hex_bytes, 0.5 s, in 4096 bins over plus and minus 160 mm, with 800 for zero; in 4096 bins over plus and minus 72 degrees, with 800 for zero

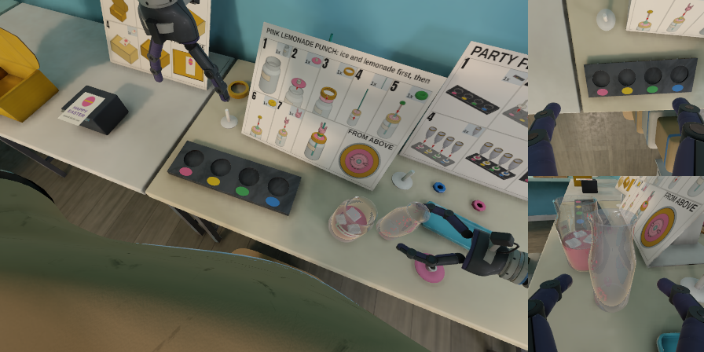R 338 514 143, -74 38 55, 60 0 80, 100, tips 0 -59 146, 0 57 146. L -145 313 368, 0 100 0, 93 0 -37, 126, tips 0 75 146, 0 -74 147. Base. Camera 582, 0 88 47, 100 0 0

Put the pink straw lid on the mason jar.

74278056695A68B6DF7D68008938068006FF73D7FE8047FE800800800000800800800800800800800800800
